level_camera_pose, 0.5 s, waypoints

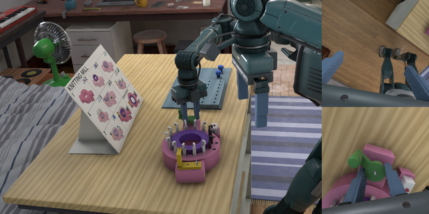R 32 727 1307, 0 100 0, 91 0 42, 33. L 138 413 766, 0 100 0, -11 0 99, 110. Base. Camera 800, -5 46 89, 100 10 0
R508682577500600500591500542033 L535603441500600500489500599110 B500500500

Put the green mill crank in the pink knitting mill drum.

R508685577500600500591500542027
